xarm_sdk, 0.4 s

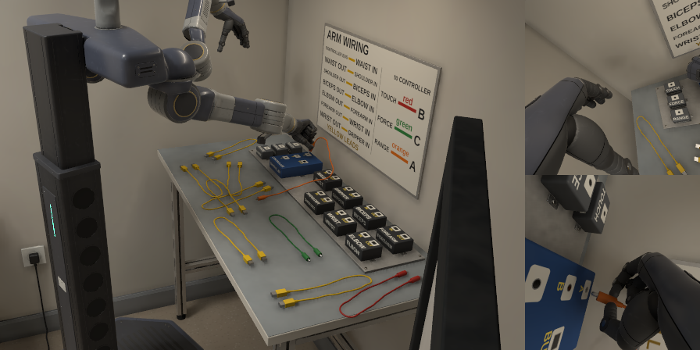R 752 -89 879, 49 -59 -64, 76 65 -1, 1, tips 18 34 107, 19 56 109, 6 45 62, -10 44 55, -22 43 50. L 575 160 1214, 0 0 -100, -100 0 0, 96, tips 15 12 123, 21 -106 124, 4 -106 125, -13 -107 122, -28 -104 102. Base. Camera -633 -1304 1637, 62 66 -43, 74 -67 3
right.set_servo_cartesian([752.1, -89.1, 879.4, -179.3, 50.2, 131.0])
right.set_gripper_position(10)
right.move_thumb(18.2, 34.4, 106.5)
right.move_index(19.4, 55.7, 108.5)
right.move_middle(6.5, 45.4, 62.2)
right.move_ring(-10.0, 43.9, 55.2)
right.move_little(-22.1, 42.5, 50.3)
left.set_servo_cartesian([575.2, 159.9, 1214.0, 179.9, 0.1, -90.0])
left.set_gripper_position(850)
left.move_thumb(15.1, 12.0, 123.1)
left.move_index(21.1, -105.6, 124.2)
left.move_middle(4.0, -106.2, 125.3)
left.move_ring(-12.5, -106.9, 121.5)
left.move_little(-28.1, -104.4, 102.2)
base.move(0.0, 0.0, 0.0)

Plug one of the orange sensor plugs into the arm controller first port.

right.set_servo_cartesian([751.3, -87.2, 870.1, -178.9, 50.2, 131.3])
right.set_gripper_position(0)
right.move_thumb(19.2, 43.8, 102.2)
right.move_index(20.6, 46.5, 103.3)
right.move_middle(6.5, 44.6, 62.2)
right.move_ring(-10.1, 44.0, 54.9)
right.move_little(-21.7, 42.6, 50.4)
left.set_servo_cartesian([575.2, 160.2, 1213.9, 179.9, 0.0, -90.0])
base.move(0.1, 0.1, 0.0)
